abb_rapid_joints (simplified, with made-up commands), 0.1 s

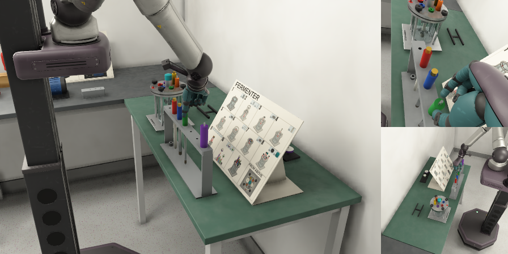R joints 67 71 42 108 -11 32 -86, 385 -68 222, -23 13 -96, 49 87 0, 12, tips 15 28 124, 15 66 125, 7 43 74, -10 40 66, -22 39 59. Torso joints 977. Base. Camera 75 -1169 711, 26 86 -43, 96 -28 0
MoveAbsJ [67.0,70.8,42.0,107.6,-11.5,32.4,-86.3], v10, fine, tool0;
g_MoveTo 12.0;
Set_thumb [15.1,27.8,124.1];
Set_index [15.1,66.3,125.2];
Set_middle [6.6,43.3,74.0];
Set_ring [-10.1,40.1,65.9];
Set_little [-21.6,39.3,59.5];
Set_torso [977.3];
Set_base [0.0,0.0,0.0];

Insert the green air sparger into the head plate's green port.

MoveAbsJ [66.7,71.8,41.5,107.2,-11.7,31.9,-86.5], v50, fine, tool0;
g_MoveTo 7.3;
Set_thumb [15.0,30.8,124.1];
Set_index [15.1,62.3,125.2];
Set_middle [6.5,43.5,73.7];
Set_ring [-10.1,40.2,65.7];
Set_little [-21.3,39.3,59.5];
Set_base [0.0,0.1,0.0];
